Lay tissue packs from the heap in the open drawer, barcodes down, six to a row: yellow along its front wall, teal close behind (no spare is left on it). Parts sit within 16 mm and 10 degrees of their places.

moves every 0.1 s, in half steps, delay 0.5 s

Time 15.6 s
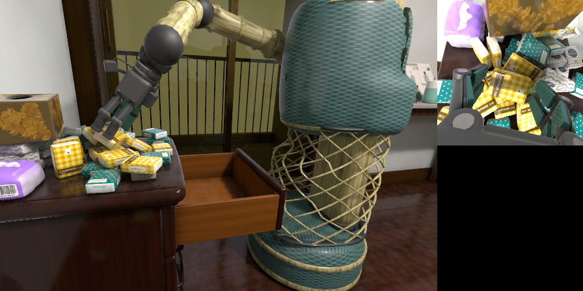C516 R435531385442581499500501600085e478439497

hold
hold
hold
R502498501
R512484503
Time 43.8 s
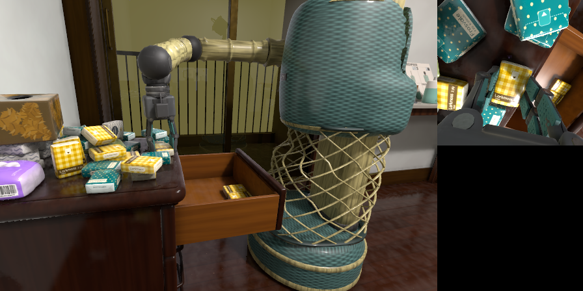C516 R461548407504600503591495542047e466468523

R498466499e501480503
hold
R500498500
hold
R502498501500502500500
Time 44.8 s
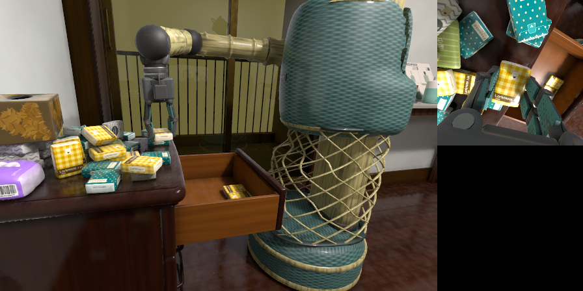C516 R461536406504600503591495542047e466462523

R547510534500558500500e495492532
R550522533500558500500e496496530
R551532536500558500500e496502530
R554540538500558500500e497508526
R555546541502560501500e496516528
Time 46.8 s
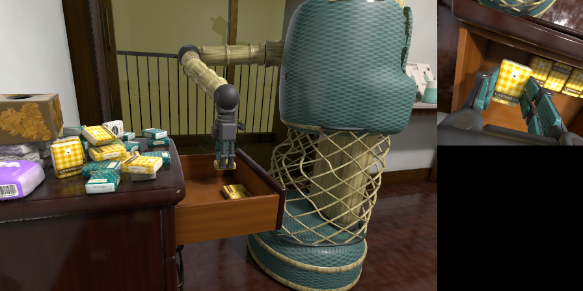C516 R510576441500600500526500403047e464479544

hold
hold
R500498500497500501500
R499492502484498495500
R499484502472498493500
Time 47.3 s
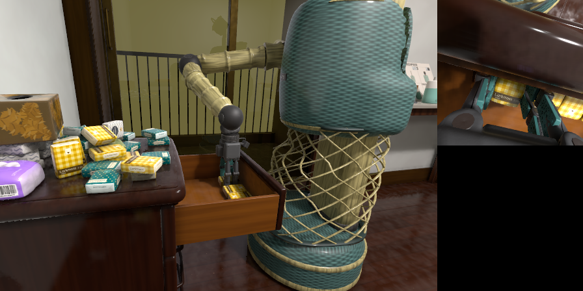C516 R513590442500600500526500403053e465487543

R499482502470498492500e504522585
R503488495474498492511e507526568
R508494479484500495500
R510498467
R508500474498500499500
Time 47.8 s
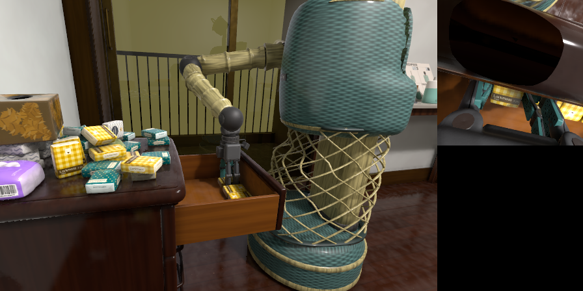C516 R513590442501600495526495404058e465488546

hold
hold
hold
hold
hold
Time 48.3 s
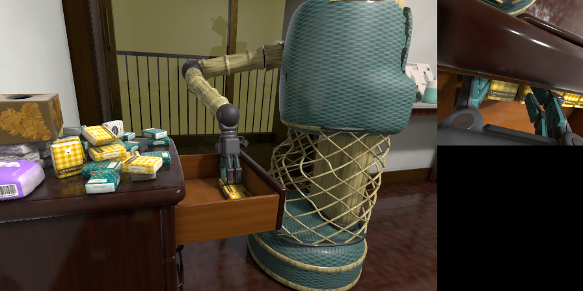C516 R514587438506597477526476406069e466492556

R497486501511500504500
R494470499524500507500
R488448489532500509500e491438423
R480432482532500509500e495428416
R472422465519498507500e498432435
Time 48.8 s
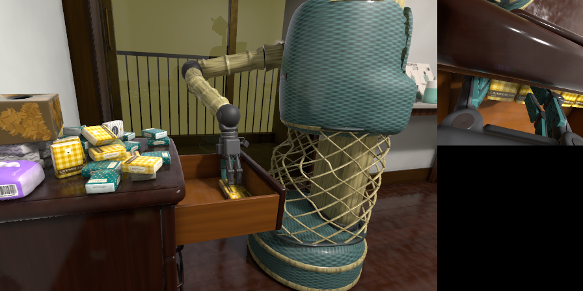C516 R514587437507597477526476407069e466493555

R464420450508494502503e501442454
R458424444503486499500e502452464
R458428441502476501503e503460467
R457430438500470500500
R456432436500466500500e507466460
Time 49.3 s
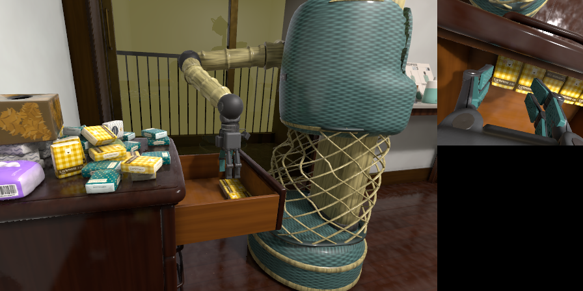C516 R511575434500600498527498404069e464477538

R455436435499464502500e509468457
R456438433499464502504e510472455
R452442431499464502500e511478453
R450452430500462500500e513484450
R450460427500460500500e515492446
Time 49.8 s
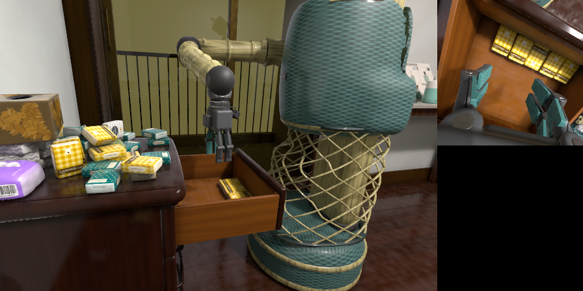C516 R501556420500600500543500410073e465467530

R448464426499460502504e517498443
R447470423499460502500e521498436
R447478423499462502500e524500435
R448486422499462502500e527506433
R447490423499462502503e531508426
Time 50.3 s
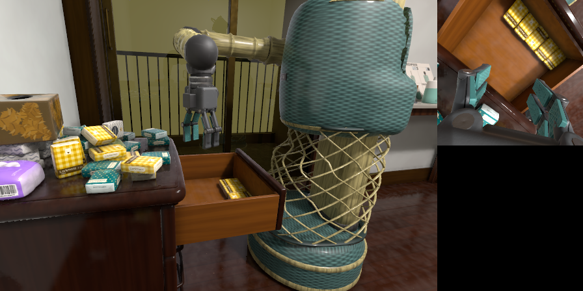C516 R488540402501600501572500430077e468460518

R448494426498462503500e533514427
R452496431498466503500e535514430
R462498446498474503500
R473496459498480503500
R484498479
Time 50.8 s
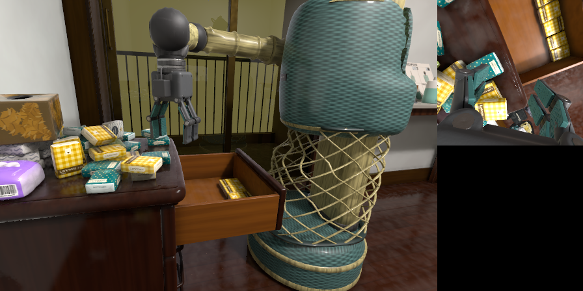C516 R472532379501600501594499466083e476461495

R494500494499496502500
hold
hold
R501524498501502503500
R498544499500504504500e500526496
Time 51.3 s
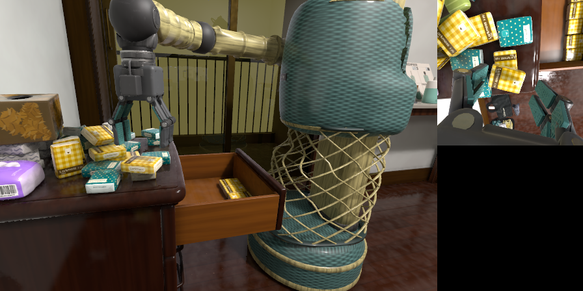C516 R462531364501600501600499490084e483463482

R498552499
R500546500499502502500
R503526499
R503508499501500503500
hold
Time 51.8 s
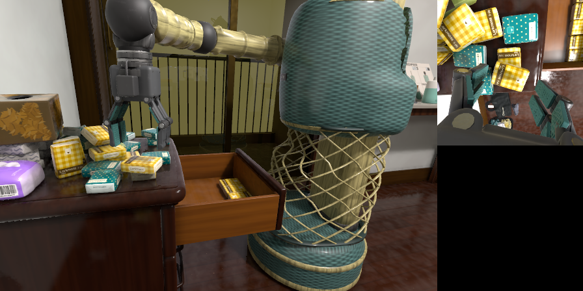C516 R461533363500600501600500492084e484464480

R500498500500500500482
hold
hold
hold
R500498500
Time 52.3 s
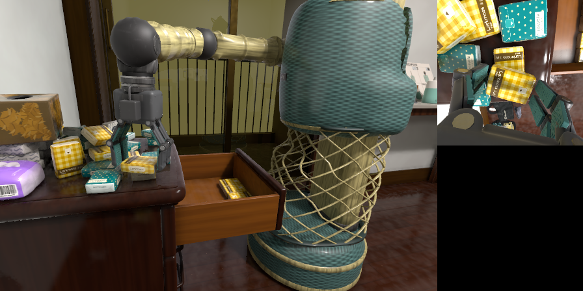C516 R461542363497600501599503490084e484469480

R500480500
R502460501e497482505
R502446501e498474503
R500446500e500470504
R501464498e501482503
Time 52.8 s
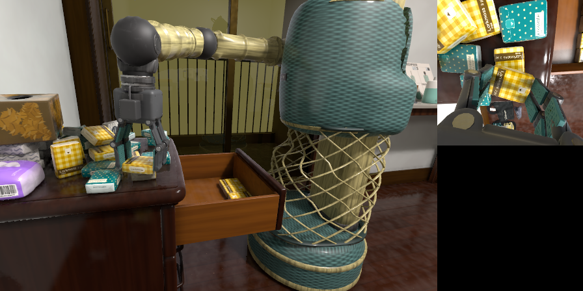C516 R461542363497600501599503490068e484468480

R500486500
hold
hold
hold
R511500520500498500500
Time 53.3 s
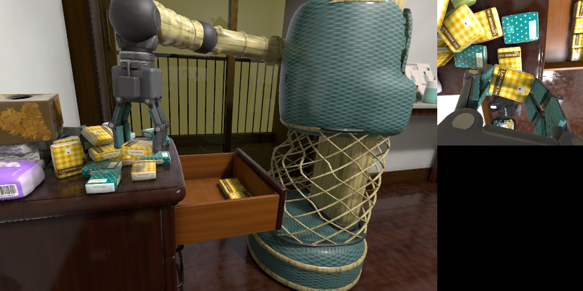C516 R461530363497600500599503490068e483463481

R524500542500494500500
R534498566498492499500e459492571
R542500580499490497500e457492583
R548504590501488498500e459490592
R550504593501486498500e464492587
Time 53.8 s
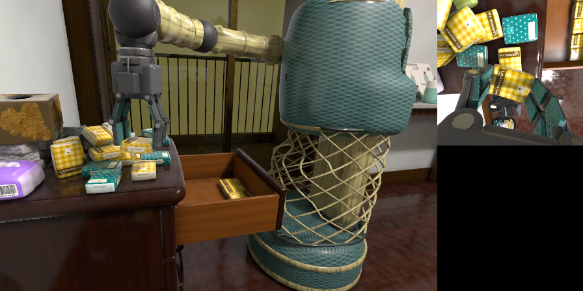C516 R462530363497600501599503490068e484462481

R552510594502488497500e468500588
R550518593502488497500e474500582
R551526592502488497500e477504579
R549532591502486497500e480510579
R547540587501486498500e484514572
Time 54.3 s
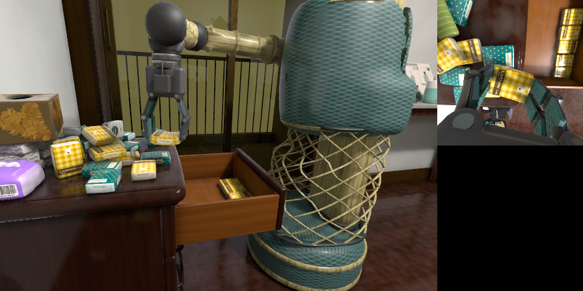C516 R472530383497600500600503500068e473459500

R546550584502488497500e487520566
R544556581502488497500e489526563
R543562578501488498500e491534560
R542566575501490498500e492536553
R538566570501490498500
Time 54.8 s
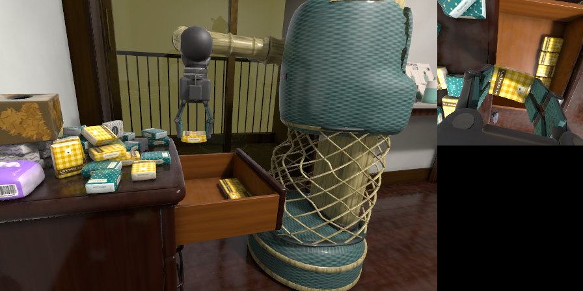C516 R487538411498600499599502513068e465460527

R535568568501490498500
R530570564501492498500e499542546
R523572557e500548544
R517576551501498498500e503542532
R512574544e503538527
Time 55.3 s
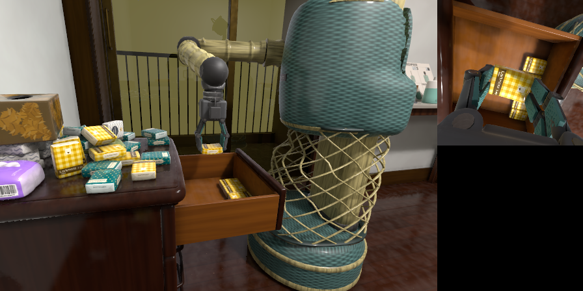C516 R497554430499600499597501522068e464467540

R510568536e504542525
R505560524
R502550513
R502540504
R500532500500500500513e504524498
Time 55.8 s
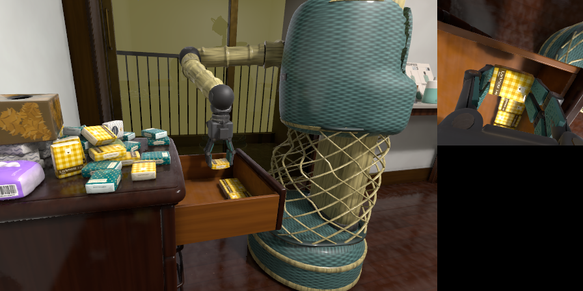C516 R503574446500600500596500527068e463477551

R498520499
hold
hold
R500498500501500498500
R497494501504500486500
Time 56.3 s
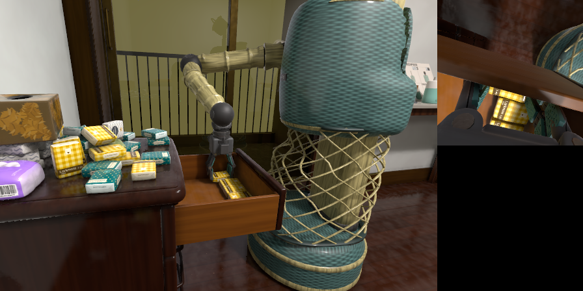C516 R504588450500600500596500527068e464485554

R497488501509500473500
R500488500509502468500e502512508
R505492499506502473493e504520509
R512496503505500484500e502514504
R516496505501500494489e501504503
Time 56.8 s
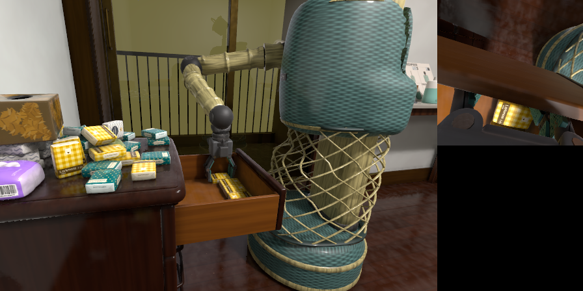C516 R504590450502600501596498527081e465488554

R520500505500500500500e500502504
R519500507
R511500504
hold
hold
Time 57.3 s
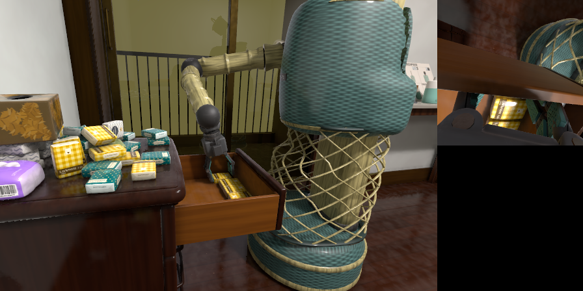C516 R506588450523597506593476526071e465490556

R496490495499500506500
R491480492496500514500
R485470489494500522500e495468493
R480462486492500526500
R477444480494500522500
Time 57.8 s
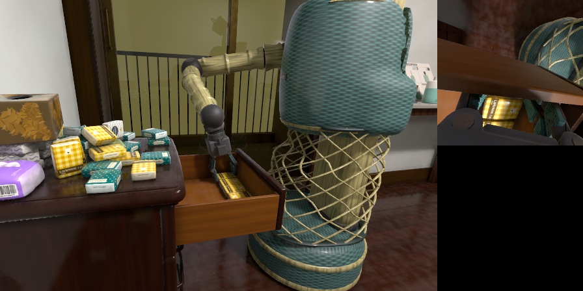C516 R509588451523597506594476526066e465490556

R473424475494500518500e495440485
R466412476497506510500e497444498
R458408481501512503503e498448503
R448410482502520501500e498450508
R443414483500526500504
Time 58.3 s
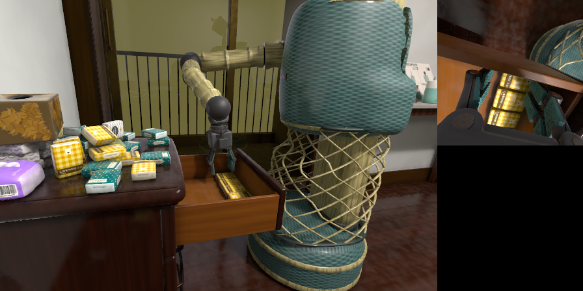C516 R504578448504600501596495527066e464480553

R438414483501528498500e501452510
R436418484501530498503e502460504
R430422481500532500500e502460504
R428426481502534501503e503460499
R423436481502534501500e503466495
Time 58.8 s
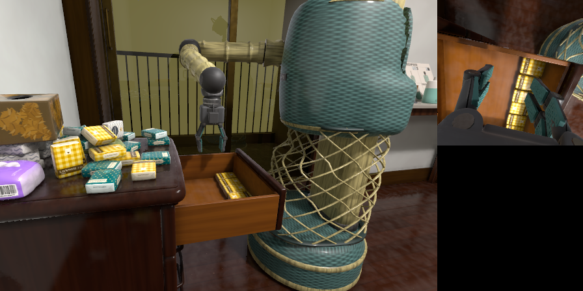C516 R494556443500600500599500515071e463468554

R421446480500534500503e502474492
R420458479500536500500e502482489
R420472479502536501503e501488482
R421488480501532503500e500500477
R429502482499530502500
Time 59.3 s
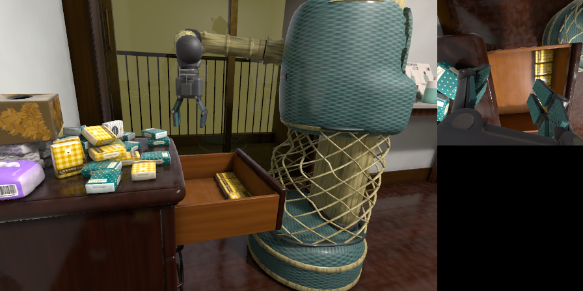C516 R475534438500600501599500485078e464456556

R451522488499522502500
R473534494499512502500
R490526497
hold
hold
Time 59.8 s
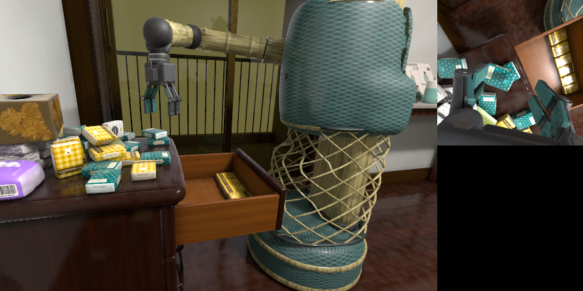C516 R453526433501600501589499454083e464452551

hold
R500514500e499512502
R500528500e498518499
R500540500502500501500e499520495
R502542501501502503500e499520495
